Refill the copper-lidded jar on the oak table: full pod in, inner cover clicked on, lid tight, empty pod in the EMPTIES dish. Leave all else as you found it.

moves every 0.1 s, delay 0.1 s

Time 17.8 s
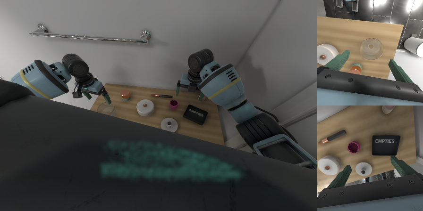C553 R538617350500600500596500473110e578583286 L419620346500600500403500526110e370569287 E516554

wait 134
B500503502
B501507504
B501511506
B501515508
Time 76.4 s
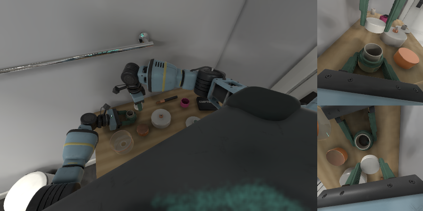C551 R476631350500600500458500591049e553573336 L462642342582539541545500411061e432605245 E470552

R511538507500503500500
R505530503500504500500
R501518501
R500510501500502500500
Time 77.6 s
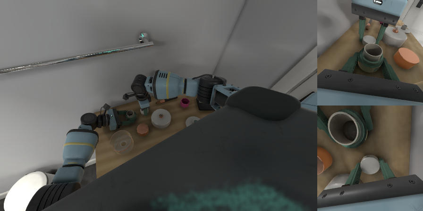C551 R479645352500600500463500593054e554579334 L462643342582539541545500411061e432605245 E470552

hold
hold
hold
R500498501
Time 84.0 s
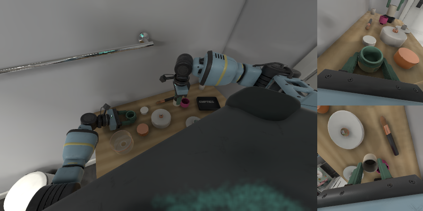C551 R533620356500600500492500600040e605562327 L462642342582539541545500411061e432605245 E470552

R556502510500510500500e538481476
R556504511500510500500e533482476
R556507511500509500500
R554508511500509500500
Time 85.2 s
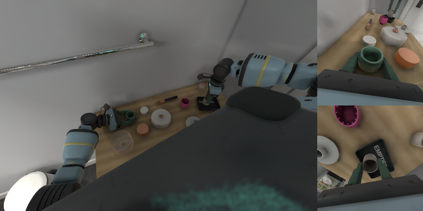C551 R575630365500600500522500598040e626550312 L462643342582539541545500411061e432605245 E470552

hold
hold
hold
hold
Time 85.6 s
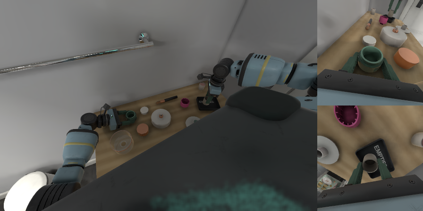C551 R575630365500600500522500598040e626550312 L462643342582539541545500411061e432605245 E470552

hold
hold
hold
hold
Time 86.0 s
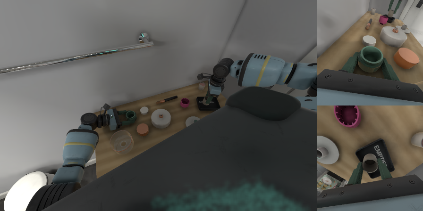C551 R575630365500600500522500598040e626550312 L462643342582539541545500411061e432605245 E470552

R500507500
R500514500
R500516500
R500512500
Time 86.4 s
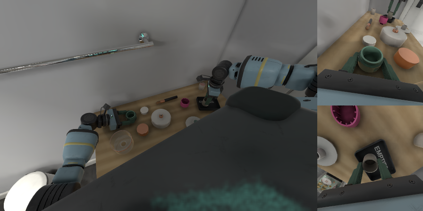C551 R574634365500600500521500598040e625552313 L462643342582539541545500411061e432605245 E470552

R500508500
R500505500
R500503500
R500502500500500500516
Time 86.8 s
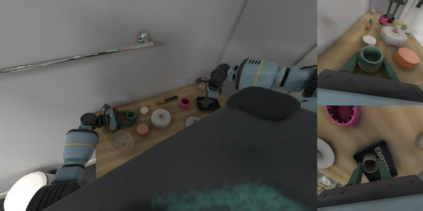C551 R574637365500600500522500598040e624553313 L462643342582539541545500411061e432605245 E470552

hold
hold
hold
R500499500
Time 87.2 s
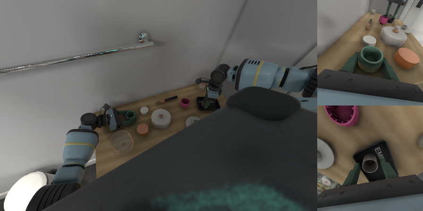C551 R575637365500600500522500598056e624553313 L462643342582539541545500411061e432605245 E470552

R500496500500502500500
R500492501500504500500
R501487506500506500500
R501482513500508500500
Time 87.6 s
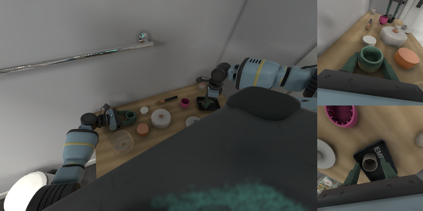C551 R575634366500600500527500596056e625552313 L462643342582539541545500411061e432605245 E470552

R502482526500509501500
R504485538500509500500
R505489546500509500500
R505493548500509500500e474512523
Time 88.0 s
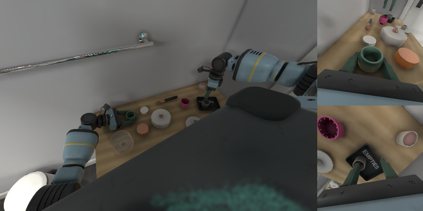C551 R576627380500600500539500592056e619555318 L462643342582539541545500411061e432605245 E470552

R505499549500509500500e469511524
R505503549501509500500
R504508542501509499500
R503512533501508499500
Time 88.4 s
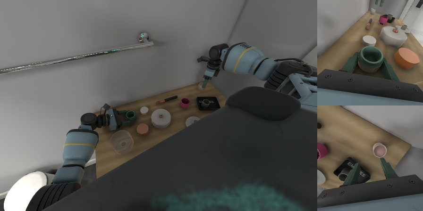C551 R578628400499600499551501586056e604560328 L462642342582539541545500411061e432605245 E470552

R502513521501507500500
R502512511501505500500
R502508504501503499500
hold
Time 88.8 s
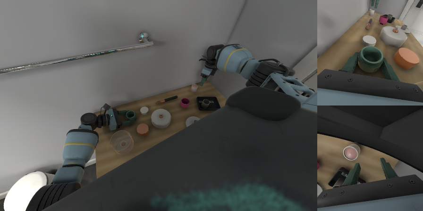C551 R578633406500600500558500581056e596563332 L462642342582539541545500411061e432605245 E470552

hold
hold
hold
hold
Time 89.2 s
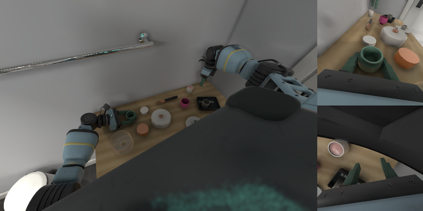C551 R578633406500600500558500581056e597563332 L462642342582539541545500411061e432605245 E470552

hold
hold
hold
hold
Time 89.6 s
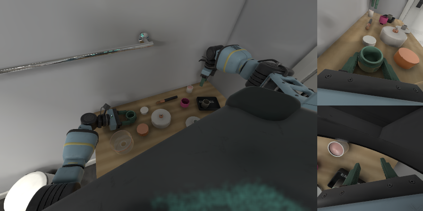C551 R578633406500600500558500581056e597563332 L462642342582539541545500411061e432605245 E470552

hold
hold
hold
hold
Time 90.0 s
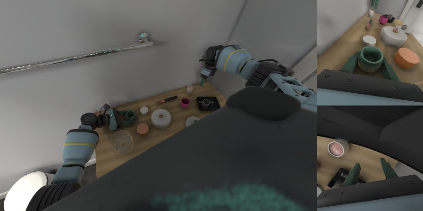C551 R578633406500600500558500581056e597563332 L462642342582539541545500411061e432605245 E470552

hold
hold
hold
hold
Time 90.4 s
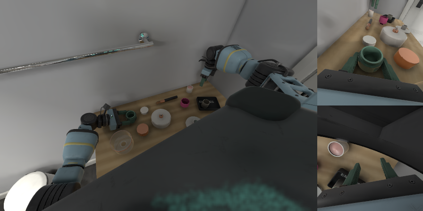C551 R578633406500600500558500581056e597563332 L462642342582539541545500411061e432605245 E470552

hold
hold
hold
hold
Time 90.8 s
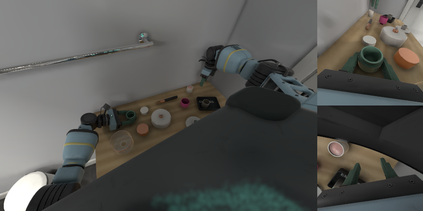C551 R578633406500600500558500581056e597563332 L462642342582539541545500411061e432605245 E470552

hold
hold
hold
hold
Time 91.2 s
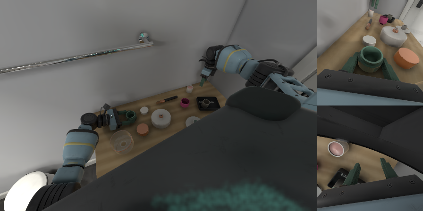C551 R578633406500600500558500581056e597563332 L462642342582539541545500411061e432605245 E470552

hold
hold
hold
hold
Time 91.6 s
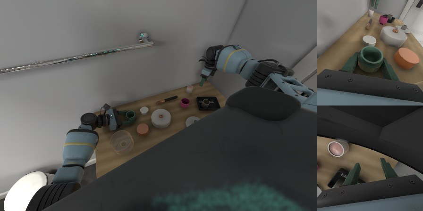C551 R578633406500600500558500581056e597563332 L462642342582539541545500411061e432605245 E470552

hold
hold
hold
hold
